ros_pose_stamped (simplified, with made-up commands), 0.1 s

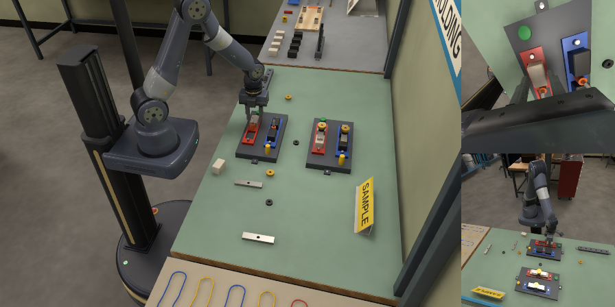R 370 255 912, 1 0 -100, 100 1 1, 40. Base. Camera 657 -912 1816, -24 70 -67, 96 27 -6
pose: {position: {x: 0.3698, y: 0.2554, z: 0.9124}, orientation: {x: 0.705, y: 0.709, z: 0.005, w: 0.003}}
gripper: {position: 0.0402}
base: {forward: 0.0000, left: 0.0000, turn_left: 0.000}

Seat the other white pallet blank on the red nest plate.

pose: {position: {x: 0.3691, y: 0.2540, z: 0.9257}, orientation: {x: 0.705, y: 0.709, z: 0.005, w: 0.003}}
base: {forward: 0.0000, left: -0.0001, turn_left: 0.000}
